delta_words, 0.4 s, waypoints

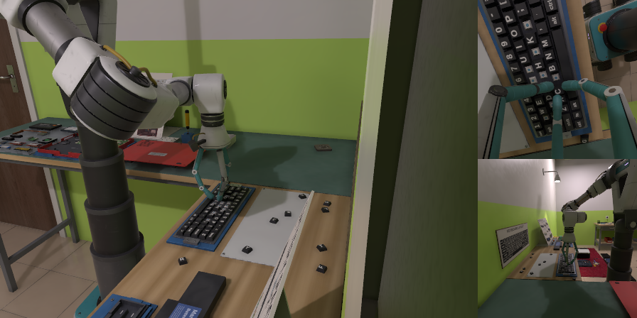R -72 449 876, 0 100 0, -44 0 90, 15, tips 0 -13 199, 13 7 200, -12 7 200. Base. Camera 474, -1 37 93, 100 3 0

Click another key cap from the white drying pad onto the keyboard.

R right 0 open 6t500496500i503502500m497502500
